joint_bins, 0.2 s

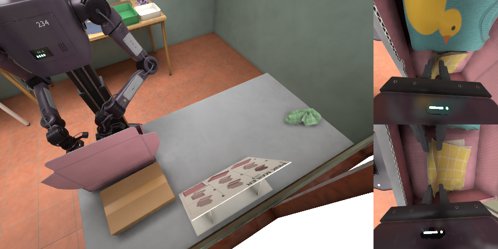R joints -27 -6 -7 108 -3 -66 94, 359 -119 46, 25 18 -95, 97 1 26, 16. L joints 15 28 -61 98 -32 -51 6, 358 -20 51, 25 -32 -91, 97 1 26, 16. Torso joints 871. Base. Camera 935 215 885, -52 22 -83, 45 89 -4

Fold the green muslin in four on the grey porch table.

128 128 128 128 128 128 128 37 128 128 128 128 127 128 128 38 128 128 128 128
